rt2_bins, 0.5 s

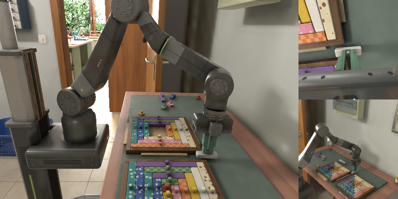R 552 -258 56, 0 0 -100, 100 -5 0, 10. Base. Camera 326 -776 427, 5 93 -36, 100 -4 4

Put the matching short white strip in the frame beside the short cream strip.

0 100 151 153 128 135 130 237 128 128 128
